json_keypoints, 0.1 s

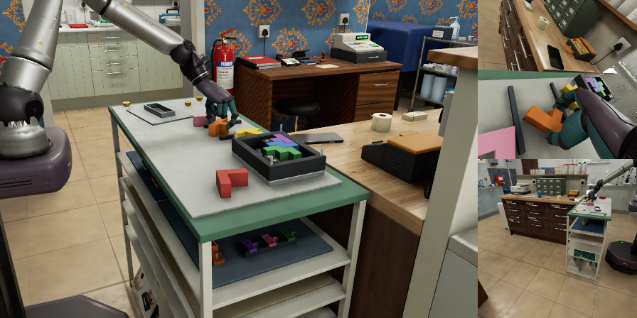R 588 102 904, 0 0 -100, 75 -66 0, 44, tips 15 17 125, 24 76 126, 6 76 125, -10 40 66, -21 39 59. Base. Camera 236 -1030 1294, 32 86 -40, 94 -34 2
{"arm": {"points": [587.8, 101.2, 1024.1, 564.2, 122.7, 904.1, 611.9, 80.6, 904.1], "thumb": [15.1, 17.2, 124.6], "index": [24.0, 75.9, 125.7], "middle": [6.1, 75.9, 125.4], "ring": [-9.7, 40.4, 65.9], "little": [-21.4, 39.4, 59.2]}, "base": [0.0, 0.0, 0.000]}

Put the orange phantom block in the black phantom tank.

{"arm": {"points": [587.5, 101.3, 1024.2, 570.7, 116.9, 904.2, 604.9, 86.7, 904.2], "thumb": [19.6, 61.1, 107.3], "index": [21.7, 55.0, 119.9], "middle": [5.6, 56.6, 117.6], "ring": [-9.7, 40.4, 63.0], "little": [-21.4, 39.4, 57.2]}, "base": [-0.1, 0.1, 0.000]}
